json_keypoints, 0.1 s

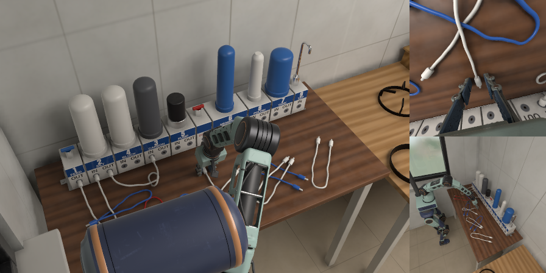R 609 -202 24, 31 0 -95, -1 100 0, 37. Base. Camera -308 193 1298, 62 -27 -74, -40 -92 -1
{"arm": {"points": [570.9, -202.0, 138.3, 608.8, -230.1, 24.4, 608.4, -173.4, 24.4]}, "base": [0.0, 0.0, 0.000]}

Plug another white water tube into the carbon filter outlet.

{"arm": {"points": [571.1, -202.1, 136.4, 608.8, -225.0, 22.4, 608.4, -178.4, 22.4]}, "base": [0.2, 0.0, 0.000]}
